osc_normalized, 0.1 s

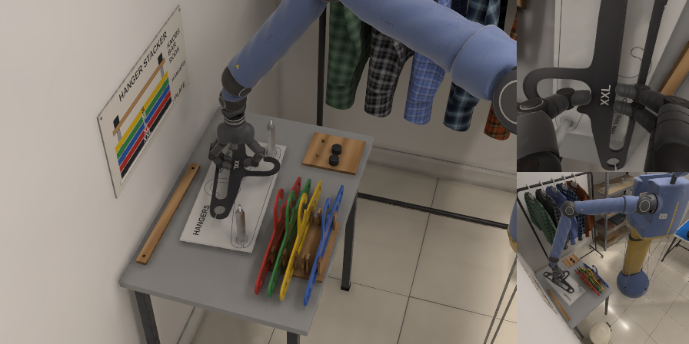R 187 -1052 848, 0 -1 -100, 70 -71 0, 35, tips 0 -29 158, 15 28 160, -15 28 160. Base. Camera 1211 302 2504, -45 -55 -71, -75 66 -3

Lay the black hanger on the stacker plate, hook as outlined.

[-0.002, -0.003, 0.176, 0.000, 0.000, 0.000, 0.73, 0.000, 0.007, 0.000, 0.000, 0.000, 0.000, 0.000, 0.000, 0.000, 0.000, 0.000, 0.000]
